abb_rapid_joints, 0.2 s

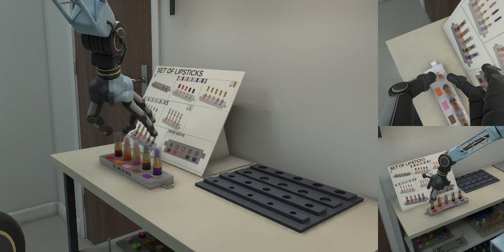R joints -22 4 13 119 9 33 62, 544 365 104, 29 33 -90, 82 -57 6, 25, tips 0 -24 174, 30 101 173, 0 24 177, -30 101 173. Torso joints 249. Camera -8 -517 327, 67 71 -21, 73 -69 0
MoveAbsJ [-22.2,3.8,12.6,118.7,9.3,32.5,61.6], vmax, fine, tool0;
g_MoveTo 24.7;
Set_thumb [0.0,-23.9,173.9];
Set_index [30.3,101.1,173.0];
Set_middle [0.0,24.0,176.9];
Set_ring [-30.3,101.4,173.2];
Set_torso [248.6];

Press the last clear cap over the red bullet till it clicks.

MoveAbsJ [-21.8,-0.4,12.3,118.0,10.1,37.6,61.2], vmax, fine, tool0;
g_MoveTo 42.2;
Set_thumb [0.0,-34.9,175.9];
Set_index [30.3,120.1,161.0];
Set_middle [0.0,33.0,177.9];
Set_ring [-30.3,117.4,163.2];
